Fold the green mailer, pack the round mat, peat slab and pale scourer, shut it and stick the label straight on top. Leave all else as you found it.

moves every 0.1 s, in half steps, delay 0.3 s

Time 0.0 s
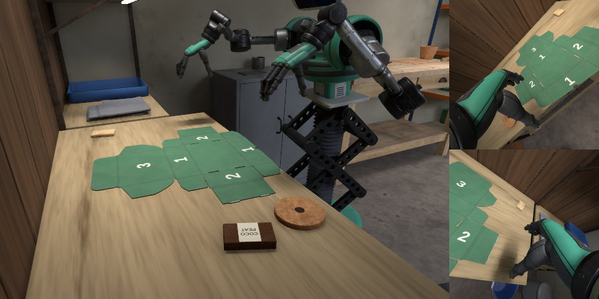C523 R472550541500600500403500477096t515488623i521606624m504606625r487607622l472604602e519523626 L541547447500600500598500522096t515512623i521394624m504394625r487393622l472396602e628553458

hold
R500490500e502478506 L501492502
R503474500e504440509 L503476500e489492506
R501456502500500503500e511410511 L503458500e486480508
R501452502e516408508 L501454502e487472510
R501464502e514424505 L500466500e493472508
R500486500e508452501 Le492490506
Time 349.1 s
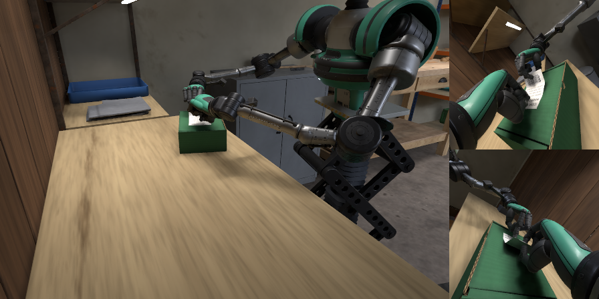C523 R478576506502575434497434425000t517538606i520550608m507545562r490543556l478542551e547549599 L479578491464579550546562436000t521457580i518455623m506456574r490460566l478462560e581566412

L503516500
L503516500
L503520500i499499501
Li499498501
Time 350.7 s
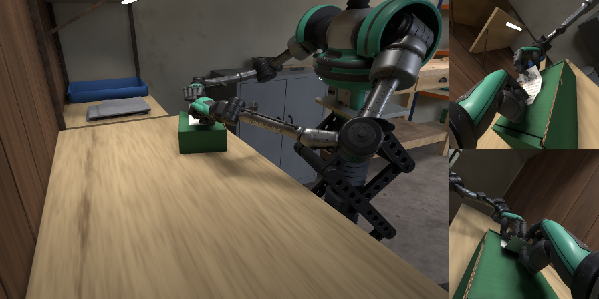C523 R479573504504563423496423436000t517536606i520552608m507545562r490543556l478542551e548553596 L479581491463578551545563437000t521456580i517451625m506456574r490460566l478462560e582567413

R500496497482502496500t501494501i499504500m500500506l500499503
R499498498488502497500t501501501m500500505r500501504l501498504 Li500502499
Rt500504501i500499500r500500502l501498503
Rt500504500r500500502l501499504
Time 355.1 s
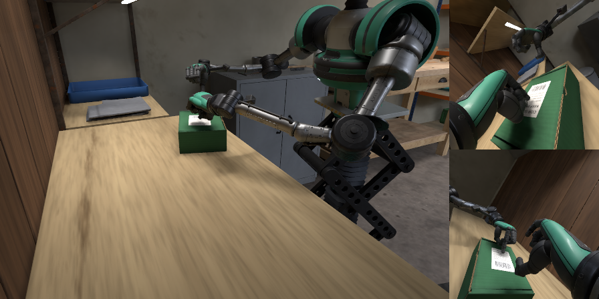C523 R480558523500567425487426434037t515511614i515583615m507543574r490540566l478539560e557551606 L478577496464579550546562436000t521456580i518456623m506456574r490460566l478462560e578565413

R525488556538514496500 L502522499
R527488558538514496500 L502514499i500498501
R527488558536514495500 L502510499i499498501
R527490558536514495500 L501500502i499497501
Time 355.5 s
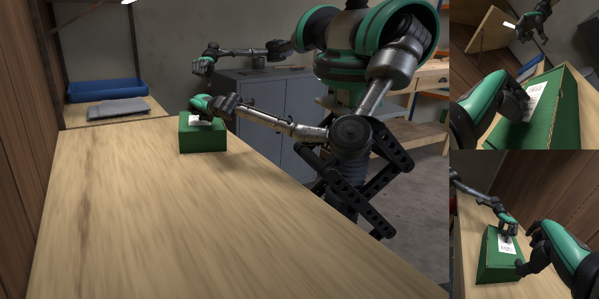C523 R485556536496584445477446419040t515509616i515584616m507543574r490540566l478539560e564535619 L478580499464578550545562436000t521457580i518456623m506456574r490460566l478462560e578566415

R527490558536514495500 L500488507i499497501
R527490558538514496500 L497480522
R527490555535512496500 L498478540
R522494536523508497500 L498488547i500501500
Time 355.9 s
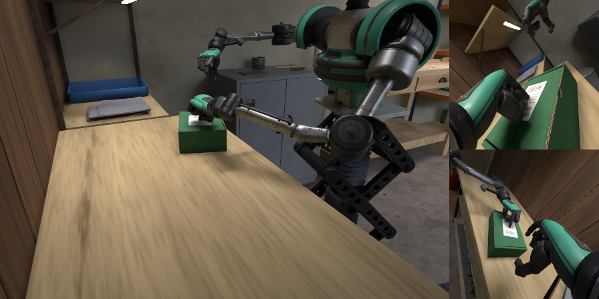C523 R489554548494595469468469411040t515509616i515584616m507543574r490540566l478539560e571517626 L478580498464579550546562436000t521456580i517453624m506456574r490460566l478462560e578566416

R515498516 L498500544i500501500
L501512527
L501520512
L503522500
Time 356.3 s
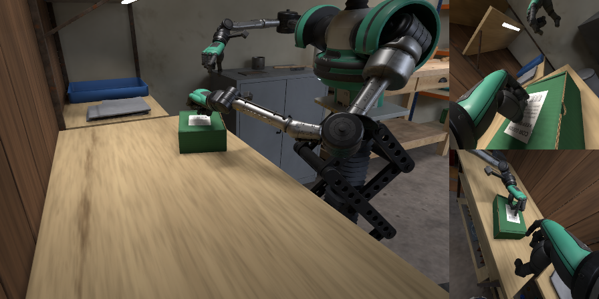C523 R492553557495599488460487409040t515509616i515584616m507543574r490540566l478539560e577503627 L477577505464579550545562436000t521456580i517451625m506456574r490460566l478462560e574566419

L504518499
L504512499
L503508500
L503494500
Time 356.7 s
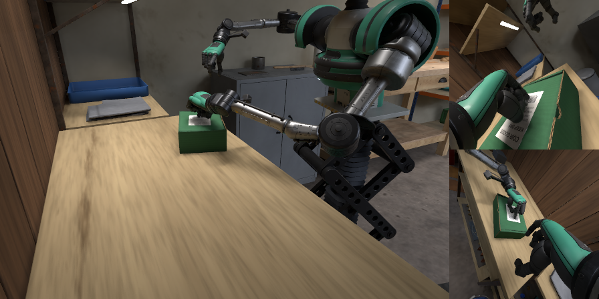C523 R493553557495599489460488409040t515509616i515584616m507543574r490540566l478539560e577503627 L476580508464579550545562436000t521456580i517453624m506456574r490460566l478462560e574567421

L503482500
L503482500
hold
hold
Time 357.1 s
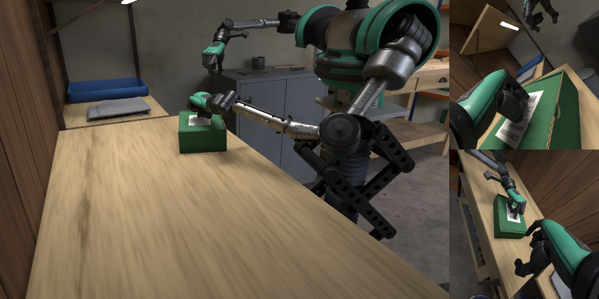C523 R493553557495599489460488409040t515509616i515584616m507543574r490540566l478539560e577503627 L476580508464579550546562436000t521456580i517452624m506456574r490460566l478462560e574567421

hold
hold
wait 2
R511500501 L504500502
R514500502
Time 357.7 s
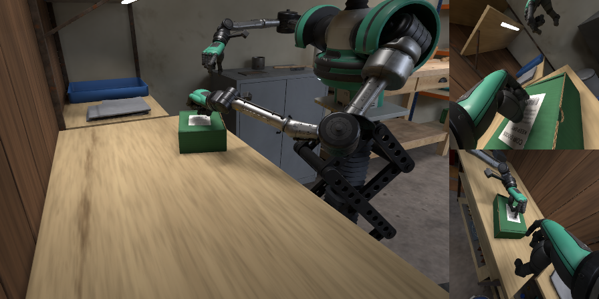C523 R493553557495599489460488409040t515509616i515584616m507543574r490540566l478539560e577503627 L476578508464579550546562436000t521456580i517453624m506456574r490460566l478462560e573566421

hold
R508500501
hold
hold
L479502496
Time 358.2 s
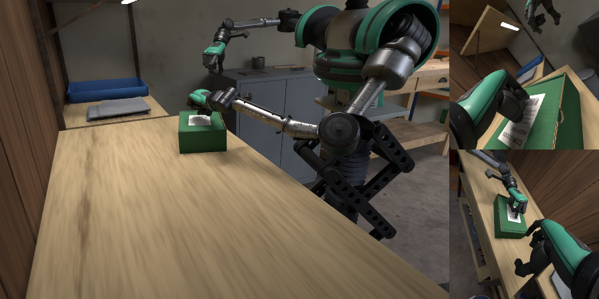C523 R493553557495599489460488409040t515509616i515584616m507543574r490540566l478539560e578501627 L476578508464579550546562436000t521456580i517453624m506456574r490460566l478462560e573566421

L461506492
L464514492
L488522497
L502516499
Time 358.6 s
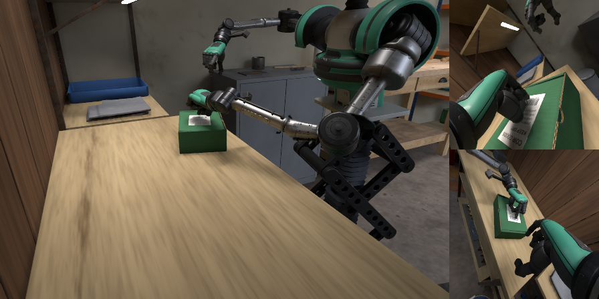C523 R493553557495599489460488409040t515509616i515584616m507543574r490540566l478539560e578502627 L475578508464579550546562436000t521456580i517453624m506456574r490460566l478462560e573566422

L506508498
L504498499
L506490501
L525490503
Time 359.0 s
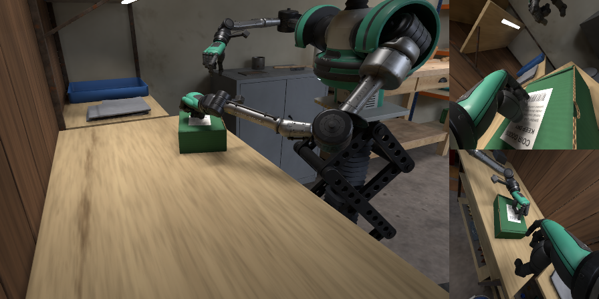C523 R493553557495599489460488409040t515509616i515584616m507543574r490540566l478539560e577502627 L470580507464578551545562436000t521456580i517452624m506456574r490460566l478462560e570565424

L549494505
L566500507e529508475
L563502507
L543512507
